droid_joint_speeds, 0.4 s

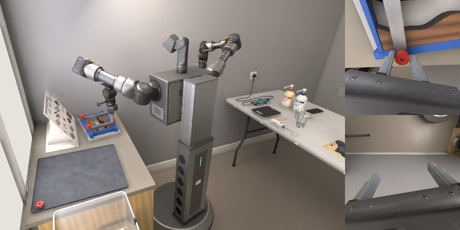R joints -10 123 8 121 -69 26 131, 364 -505 263, 0 0 -100, 0 100 0, 110. L joints -67 144 44 120 -53 1 48, 449 291 82, 0 -1 -100, 88 -47 0, 37. Torso joints 715. Base. Camera -939 873 869, 69 -57 -45, -62 -78 4

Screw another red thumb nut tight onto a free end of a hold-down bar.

[-0.01, 0.00, 0.00, 0.00, 0.00, 0.00, 0.00, 0.00, 0.00, 0.00, -0.01, -0.01, 0.01, 0.01, 1.46, 0.78, 0.002, 0.000, 0.000, 0.000]
